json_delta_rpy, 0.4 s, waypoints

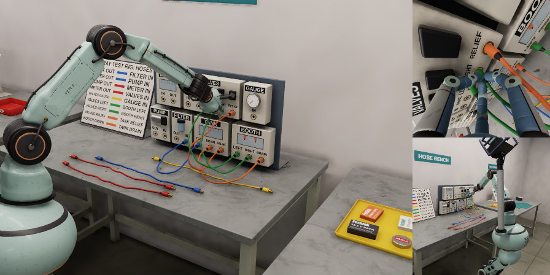R 681 -225 236, 81 11 -57, -58 18 -79, 8, tips 0 -7 145, 10 10 147, -11 10 146. Base. Camera -787 -1092 748, 79 50 -35, 53 -85 1

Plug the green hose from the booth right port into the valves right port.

{"arm": {"position": {"x": -5.7, "y": 0.7, "z": -1.3}, "rotation": {"roll": 0.0, "pitch": -0.4, "yaw": 0.0}, "grip": 0.00, "thumb": {"thumb_x": 0.0, "thumb_y": 2.2, "thumb_z": -1.2}, "index": {"index_x": -7.8, "index_y": -7.3, "index_z": -3.0}, "middle": {"middle_x": 6.9, "middle_y": -6.9, "middle_z": -3.5}}, "base": {"forward": 0.4, "left": 0.0, "turn_left": 0.0}}
